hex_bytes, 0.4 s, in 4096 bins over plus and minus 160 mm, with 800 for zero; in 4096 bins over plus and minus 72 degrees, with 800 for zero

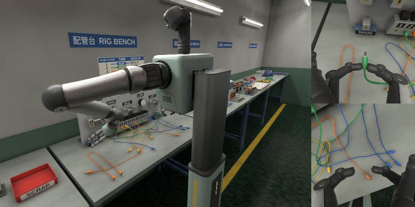R 94 498 1280, -8 98 18, 90 0 44, 36, tips 0 -28 129, 23 103 129, 0 26 131, -23 99 132. L -327 515 956, -46 78 43, 69 0 72, 7, tips 0 16 129, 23 -103 128, 0 -9 131, -23 -103 128. Base. Camera 637, -1 29 96, 100 2 0

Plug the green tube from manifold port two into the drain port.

801809802800800800B6880080080080080080080080080080080080081E807968800800800FFF800800800800800800800800800800800800800800800
